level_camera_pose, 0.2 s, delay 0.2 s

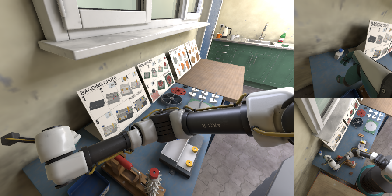R -308 456 300, -32 94 -6, -17 0 98, 42, tips 15 18 124, 24 75 125, 7 76 126, -10 40 66, -22 40 59. Base. Camera 586, 2 55 83, 100 -4 0
R423614325468594494483500598042t500500500i500500500m500500500r500500500l500500500 B500500500

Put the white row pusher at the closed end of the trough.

R415617342469595495484500599042t500499500i500501500
